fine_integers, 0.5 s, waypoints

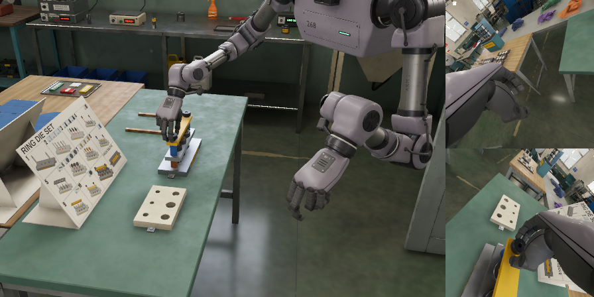R 355 -421 153, 0 -2 -100, 84 55 -2, 40, tips 15 19 124, 23 74 126, 5 74 126, -11 40 66, -27 38 60. L 439 310 314, 0 0 -100, -100 0 0, 36, tips 15 -21 124, 23 -72 125, 5 -72 126, -11 -40 66, -27 -37 59. Base. Camera 1027 812 869, -51 -71 -48, -81 58 2
35466,-42148,15314,14911,27547,-349,3956,1484,1939,12436,2290,7393,12575,500,7397,12551,-1132,4018,6568,-2703,3756,5955,43865,31032,31354,22220,-22181,-69,3609,1503,-2116,12407,2277,-7243,12543,500,-7207,12552,-1129,-3994,6606,-2697,-3729,5950,0,0,0

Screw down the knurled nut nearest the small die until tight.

35492,-42279,15453,-1693,31369,-194,3998,1480,1965,12369,2261,7383,12574,500,7435,12552,-1147,4016,6578,-2730,3750,5964,43862,31058,31372,22223,-22182,-66,3621,1512,-2138,12448,2308,-7170,12546,500,-7187,12556,-1133,-3966,6599,-2713,-3727,5929,-4,0,-1
